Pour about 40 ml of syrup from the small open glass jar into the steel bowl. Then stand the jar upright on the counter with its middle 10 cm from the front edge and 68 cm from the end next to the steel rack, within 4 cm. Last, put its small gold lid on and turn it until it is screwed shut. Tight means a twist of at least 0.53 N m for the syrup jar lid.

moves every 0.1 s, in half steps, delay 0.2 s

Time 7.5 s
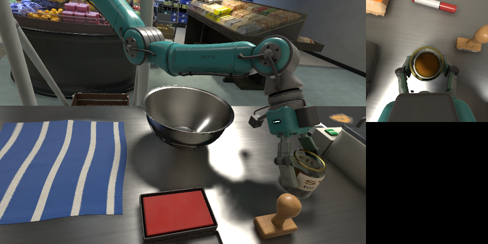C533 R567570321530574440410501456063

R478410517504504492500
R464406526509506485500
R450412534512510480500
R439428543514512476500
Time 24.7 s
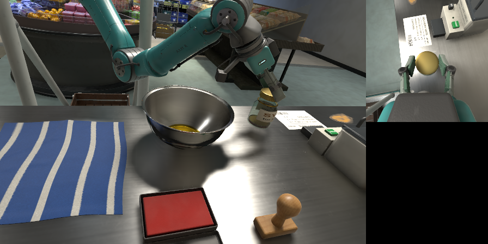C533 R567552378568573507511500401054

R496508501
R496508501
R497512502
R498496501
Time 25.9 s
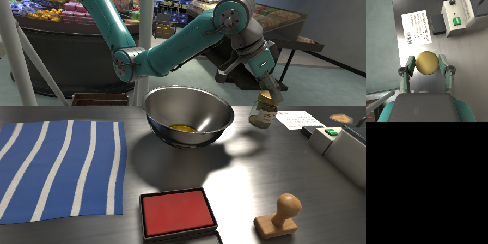C533 R566554378567574507511500401054

R498518501501516502500
R498518501500526503500
R498518501500534503500
R498520501500540503500
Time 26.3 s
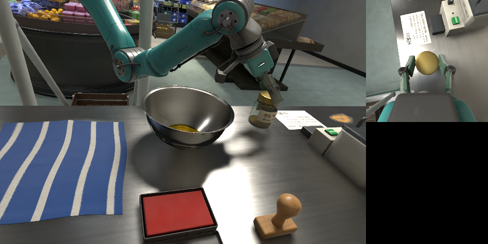C533 R566554377568574504506500400054

R498520501500540503500
R498518501500540503500
R498518501501540502500
R498518501501540502500
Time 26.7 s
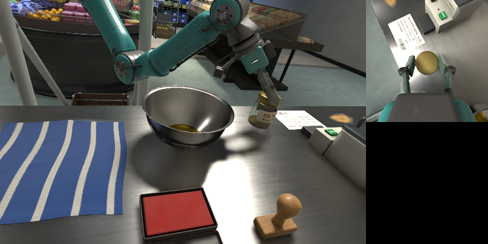C533 R566554377566574486479500402054

R498520501502540503500
R498520501502540503500
R498518501502540503500
R497520502502540503500
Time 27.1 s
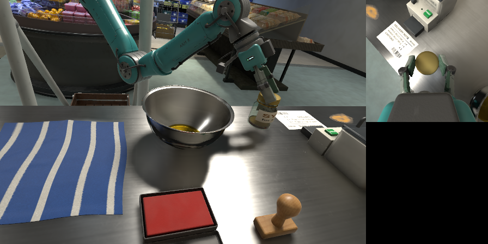C533 R566554377559573467451500413054

R497520502502540503500
R497520502502540503500
R497518502504540502500
R497520502504540502500
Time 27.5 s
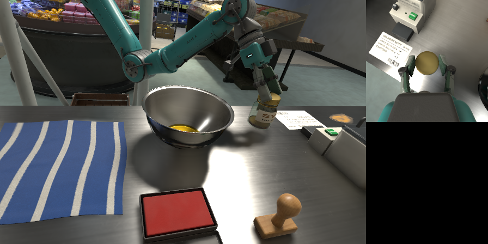C533 R566554377547573451427500431054

R497520502504540502500
R497520502504540502500
R497520502504540502500
R494520502504540502500
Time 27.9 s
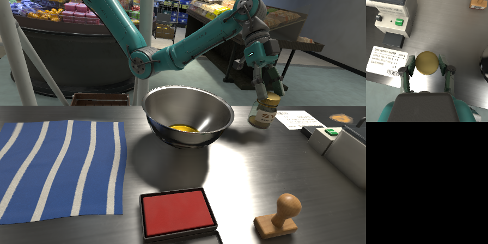C533 R566554377530573439410500456054

R494520502504540502500
R494520502504540502500
R494520502503542500500
R494520502503542500500
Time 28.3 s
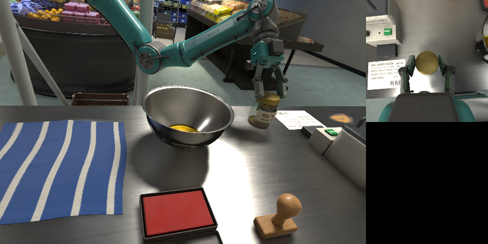C533 R565554377511573433401500484054

R494520502506540501500
R492520503504540499500
R492520503503540500500
R492520503503540500500
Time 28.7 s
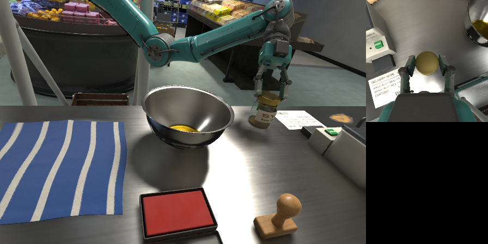C533 R565554377491573433401500514054

R492520503504540502500
R492520503504538502500
R492520503503534500500
R492520503503526500500
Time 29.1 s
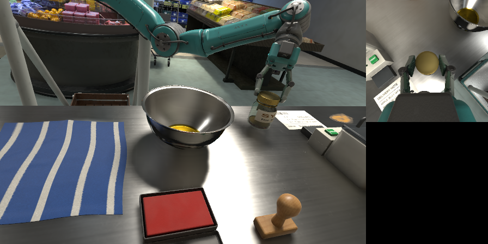C533 R565554377472573438409501542054

hold
hold
hold
R498498501500500500500
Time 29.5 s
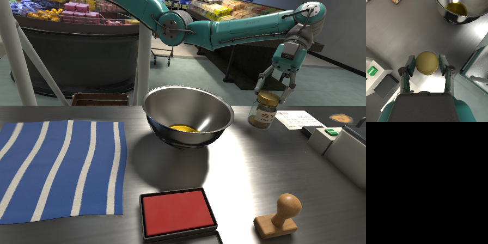C533 R565554377461573444418501557054

R497498502500500500512
hold
hold
hold
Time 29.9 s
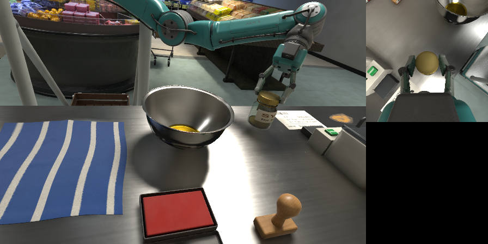C533 R565554377461573444418501557054

hold
hold
R498494501500496500500
R498482501500482500500
